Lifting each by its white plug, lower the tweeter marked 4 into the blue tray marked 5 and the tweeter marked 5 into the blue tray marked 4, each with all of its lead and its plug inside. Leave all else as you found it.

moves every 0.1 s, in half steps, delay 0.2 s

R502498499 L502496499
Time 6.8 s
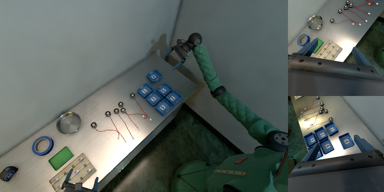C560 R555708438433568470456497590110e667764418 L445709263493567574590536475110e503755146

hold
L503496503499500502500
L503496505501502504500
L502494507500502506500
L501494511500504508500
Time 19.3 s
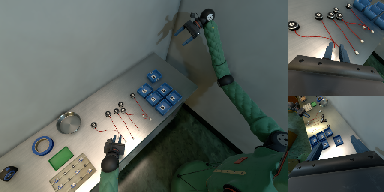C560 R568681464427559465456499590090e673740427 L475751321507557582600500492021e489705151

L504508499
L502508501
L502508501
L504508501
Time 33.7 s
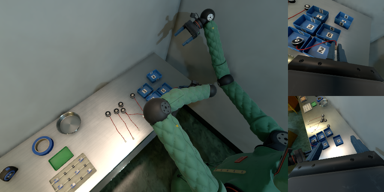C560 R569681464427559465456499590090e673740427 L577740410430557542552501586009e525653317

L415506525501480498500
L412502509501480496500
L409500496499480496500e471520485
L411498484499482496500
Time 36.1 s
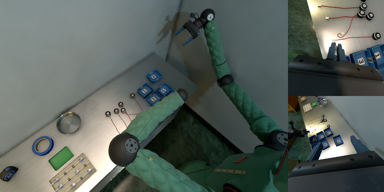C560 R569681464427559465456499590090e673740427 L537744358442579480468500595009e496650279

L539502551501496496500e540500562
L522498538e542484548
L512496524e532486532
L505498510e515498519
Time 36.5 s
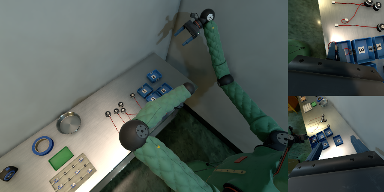C560 R569681464427559464456500590090e673740427 L550745367448582475458501591009e504649292

R497496495
L499498498
hold
R501496496
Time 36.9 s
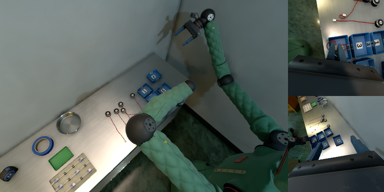C560 R569681464427559465456499590090e673740427 L552745371448582476459500591009e508646295

R503496497 L498496501
L492498506
L482500511
R499496498 L472500519
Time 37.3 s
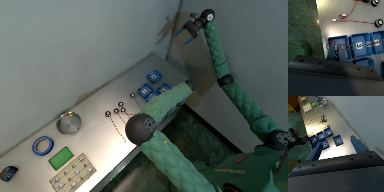C560 R569681464427559465456499590090e673740427 L552744371448582476459500591009e508646295

L463504527
L461510526502500501500
L479524506
L501538484
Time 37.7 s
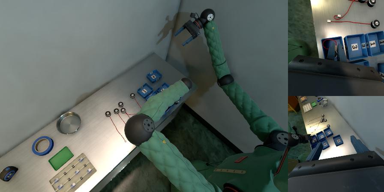C560 R569681464427559465456499590090e673740427 L546745376448582476459501591009e507648295

L511540476
L512532481
L510520488
L508510494
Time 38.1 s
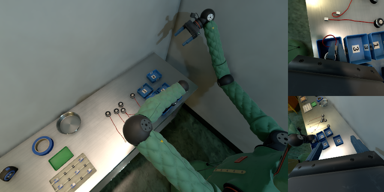C560 R569681464427559465456499590090e673740427 L544753375447582476459500591009e506651296

L506502495
hold
hold
R499496496
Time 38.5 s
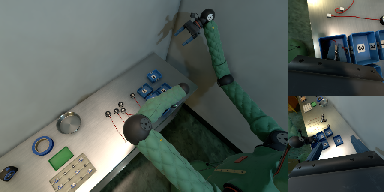C560 R569681464427559465456499590090e673740427 L546756374448582476459500591009e506653297

L501498498500500500515
hold
hold
hold
L501494498
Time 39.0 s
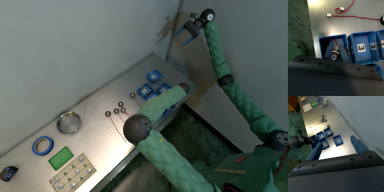C560 R569681464427559465456499590090e673740427 L546756374448582476459500591024e506653298

L504486499
L512476501
L521454506498500506500
L524432509495500511536e541468524
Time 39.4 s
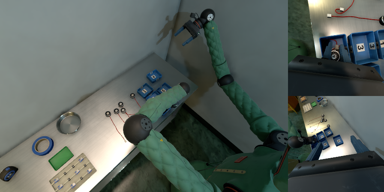C560 R569681464427559465456499590090e673740427 L547755374448582476459500591024e506653298

L524420509493500517500e552458528
L519420508492500519500e565442527
L512438503493500517500e564444523
L504462499495498511500e547464518
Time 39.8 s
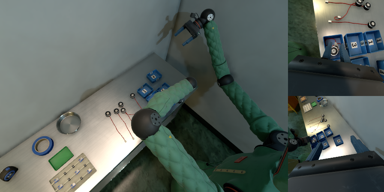C560 R569681464427559464456499590090e673740427 L552740376440576473459500591036e514644300

L501482498e523488513
hold
hold
L495498494500506500500
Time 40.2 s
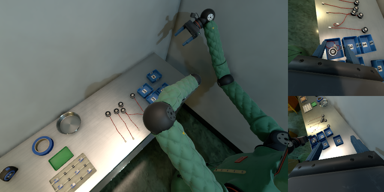C560 R569681464427559465456499590090e673740427 L553734377436571470458500591060e524634302

L490498491501512502496
L481498486501520502500
L474498482501526502492
L467498478501532502500
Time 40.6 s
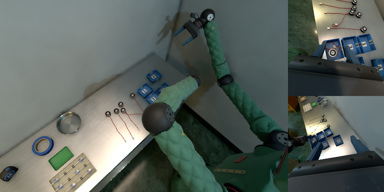C560 R569681464427559465456499590090e673740427 L552734376433570475464499593057e523633301

L463500477501536504496
L463500477503536505500
L465498477503536503496
L465498477501538502500e465498450
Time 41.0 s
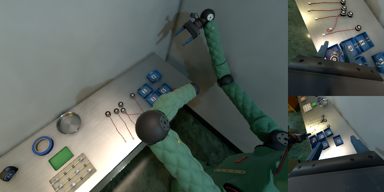C560 R569681464427559465456499590090e673740427 L544734372427568493488498599048e518631292

L465500477501538504495e465500448
L465500477503538505500e463504443
L466500475503536503496e460510438
L466500475501536502500e447524432
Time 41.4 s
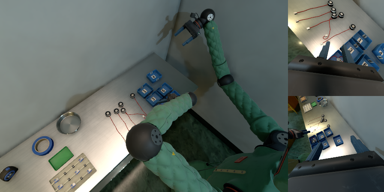C560 R569681464427559465456499590090e673740427 L536735367427566517520497598039e509628276

L465500477501538504496e426554424
L463500477503538505500e420568416
L465500477503536503496e424576411
L467502478503536503500e428580406
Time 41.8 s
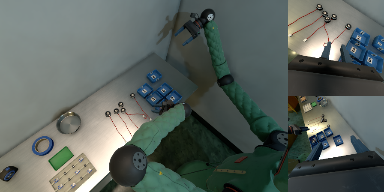C560 R569681464427559465456499590090e673740427 L528735362433563538547497588031e495636257

L467506478503536503497e433590401
L466512480503538505500e440594399
L469518485503536505500e449598406
L476524491503536503500e458596415
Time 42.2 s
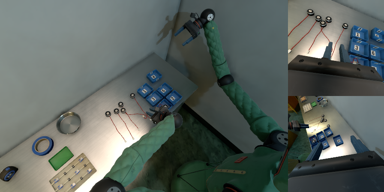C560 R569681464427559465456499590090e673740427 L520737358444561556570497572024e481654234

L478532496501538502500e467594421
L485534500501538504500e478578439
L493536504503536505500e483574453
L498538508503534503500e485576464
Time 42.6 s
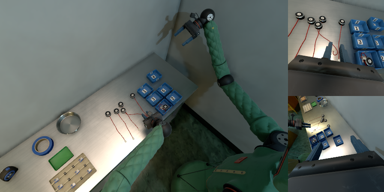C560 R569681464427559465456499590090e673740427 L515744357461559570587499550024e474672216

L500538508504528501500e488570476
L500532508502516501500e491558495
L498528508e493542510
L501514504
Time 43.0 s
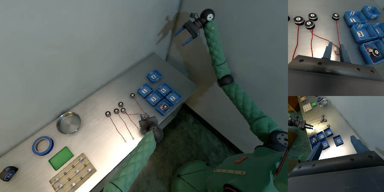C560 R569681464427559465456499590090e673740427 L515752358474557577595500532024e472683210

hold
hold
hold
hold
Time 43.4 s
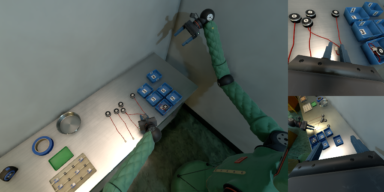C560 R568681464427559465456499590090e673740427 L514755359474558578595500531024e471688209

hold
L503496503
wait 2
L502498499
hold
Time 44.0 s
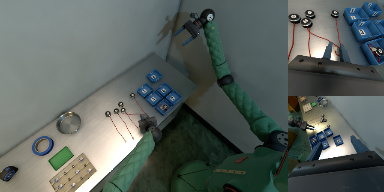C560 R569681464427559465456499590090e673740427 L515755360474558578595500531024e471688210

hold
L500498500500500500495
hold
L500500500
L501504498
L502506499
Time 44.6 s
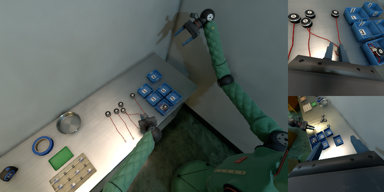C560 R569681464427559465456499590090e673740427 L514755360475558578595500531019e471688210

L502508499
L502508499
L502508499
hold
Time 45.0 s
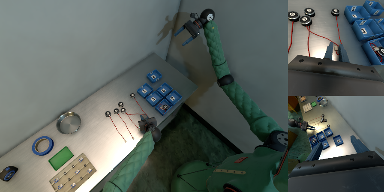C560 R569681464427559465456499590090e673740427 L514757360475558578595500531019e470690210

L500500500
L500498500501502502481
hold
L502496499500500500500
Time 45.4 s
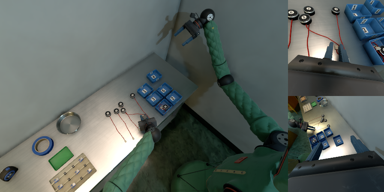C560 R569681464427559465456499590090e673740427 L514758360475557578595500531019e470691211

hold
hold
hold
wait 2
L498486501
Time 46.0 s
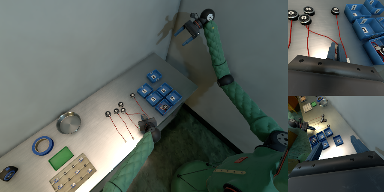C560 R569681464427559465456499590090e673740427 L514758360475557578595500531009e470691210

L493472502e501482502
L484448506500502500500e504468493
L472430510500506500500e508462488
L458420517500508500500e510460488
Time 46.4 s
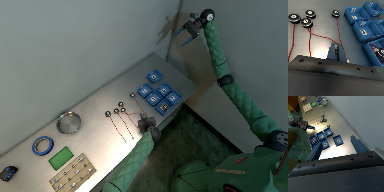C560 R569681464427559465456499590090e673740427 L513754360475557578595500531009e471689210

L446420522500508500500e510458493
L434428526500506500500e509460497
L427436529500506500500e508464502
L424438530500506500500e506468508
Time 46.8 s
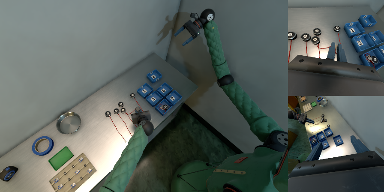C560 R569681464427559465456499590090e673740427 L502738365479557579597500525009e473680205

L425438528500508500500e507466512
L429440527499508502500e507464519
L434438526501506502500e507466525
L453446519500504500500
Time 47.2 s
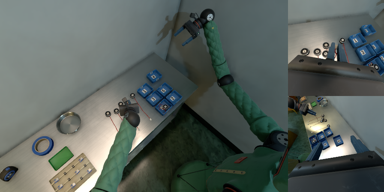C560 R568681464427559465456499590090e673740427 L485725371484558580598500520009e475672203

L471452512500504500500
L486456506
L491458503
L495460503500502500500e502486515
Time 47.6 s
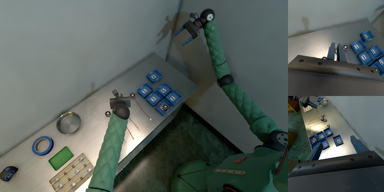C560 R569681464427559465456499590090e673740427 L475714375487558581599500516009e476666205

L500460500e504484516
L502458499
L504456499
L504458501
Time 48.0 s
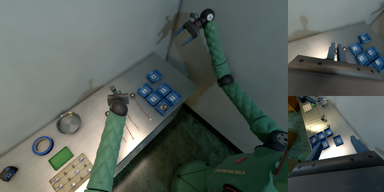C560 R569681464427559465456499590090e673740427 L474706375488558581599500515009e478663204

L502458501
L506456502e503484518
L509456505e504480522
L515458513
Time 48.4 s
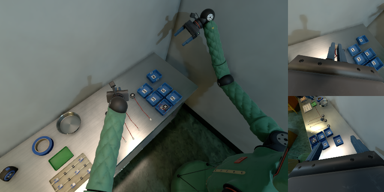C560 R569681464427559465456499590090e673740427 L474698376488558581599500515009e478661204

L521464521
L527470529
L534476535
L539484543e506476558
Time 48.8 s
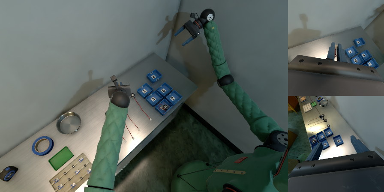C560 R569681464427559465456499590090e673740427 L477690379488558581599500515009e480657207

L546490549e509472567
L554492558e510472578
L557494561e511476584
L561496568e515476592
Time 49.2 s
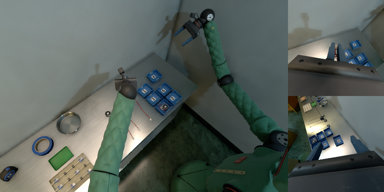C560 R569681464427559465456499590090e673740427 L486687389488558581599500515009e481651217

L566496574e517478597
L568496574e521480600
L566498572e523482599
L565498571e526488597
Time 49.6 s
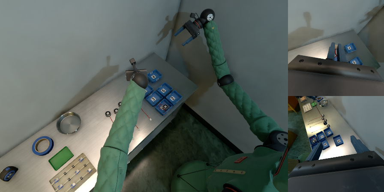C560 R569681464427559465456499590090e673740427 L499687405488558581599500515009e485644233

L566496572502500501500e529490600
L566496572e531494599
L566496572e533496599
L559496568e533500593
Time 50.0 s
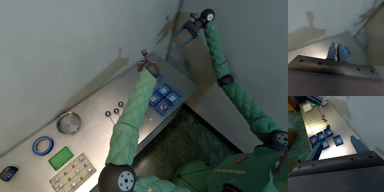C560 R569681464427559465456499590090e673740427 L514687422488558581599500515009e491639252

L556496564e534504589
L553496555e533508580
L546496549e531508572
L538496540
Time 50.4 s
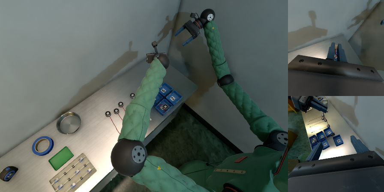C560 R569681464427559465456499590090e673740427 L527687437488558581599500515009e499636269

L534498533
L524496526
L519496520
L513496512
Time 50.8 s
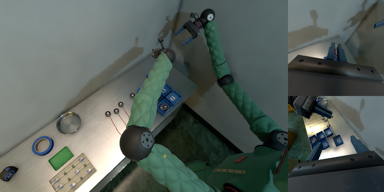C560 R569681464427559465456499590090e673740427 L535687447487557581599500515009e506636282

L509496505
hold
hold
hold
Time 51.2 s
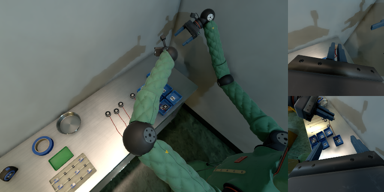C560 R569681464427559465456499590090e673740427 L538687450487557581599500515009e507636284

hold
hold
L497496495
L498496493
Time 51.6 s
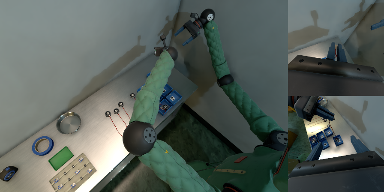C560 R569681464427559465456499590090e673740427 L537687449487557581599500515009e507636284

hold
hold
hold
hold
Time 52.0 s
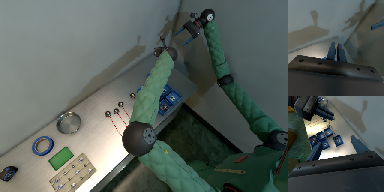C560 R569681464427559465456499590090e673740427 L537687449487557581599500515009e507636284

hold
hold
hold
hold
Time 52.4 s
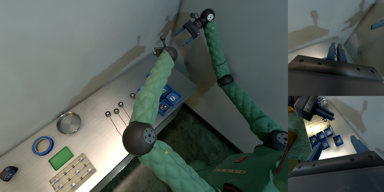C560 R569681464427559465456499590090e673740427 L537687449487557581599500515009e507636284

hold
hold
hold
hold
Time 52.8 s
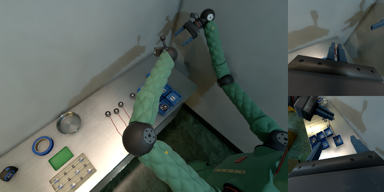C560 R569681464427559465456499590090e673740427 L537687449487557581599500515009e507636284

hold
hold
L499498496500502500500
hold
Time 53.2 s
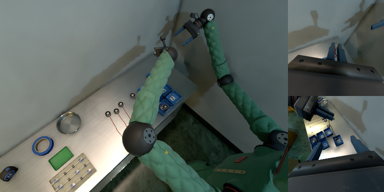C560 R569681464427559465456499590090e673740427 L537687449487557581599500515009e507636284

L501496498500506500500
L502496499500508500500e496518513
L502498499501512498500e492522512
L502496499500514500500
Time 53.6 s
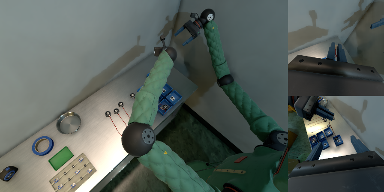C560 R569681464427559465456499590090e673740427 L537687449490558581599500512009e506637283

L501496498500516500500
L501496498500520500500
L501496498502524499500
L504496499502526499500
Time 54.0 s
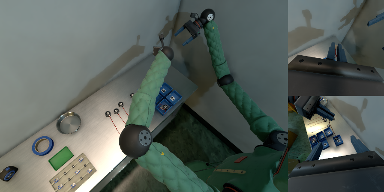C560 R569681464427559465456499590090e673740427 L538687450499558582600500501009e504639283

L504498499500528500500
L504496499500530500500
L504496499500530500500
L502496499500528500500
